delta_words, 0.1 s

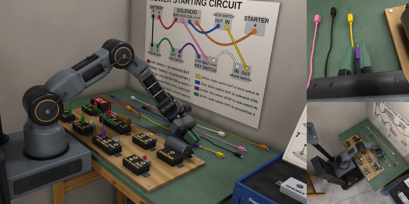R 190 574 1125, 59 48 -65, -74 0 -67, 12. Base. Camera 1448, 2 35 94, 100 -4 0

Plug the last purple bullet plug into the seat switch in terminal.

R left 2 down 1 near 2 tipleft 1 close 12 B500500500
